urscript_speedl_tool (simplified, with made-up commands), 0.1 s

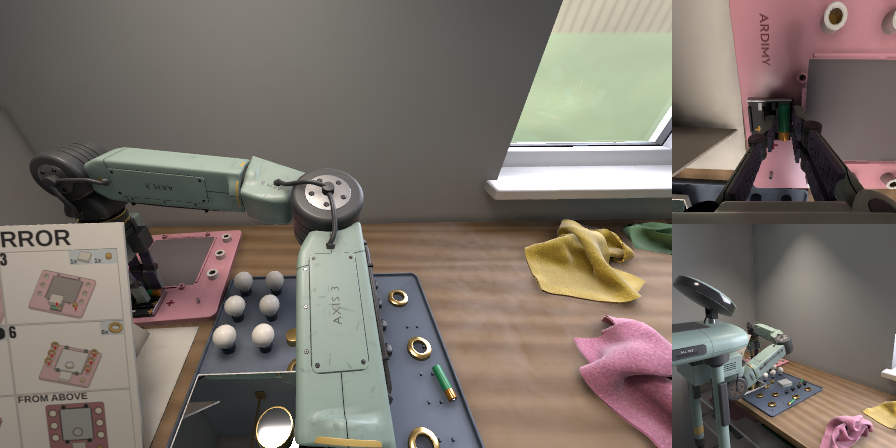R -371 399 361, 0 100 0, -10 0 99, 19. Base. Camera 443, 0 56 83, 100 0 0

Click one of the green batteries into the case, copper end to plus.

speedl(in_tool([-0.001, 0.001, -0.029, 0.00, 0.00, 0.00]), a=5)
rq_move(254)
set_base([0.000, 0.000, 0.00])
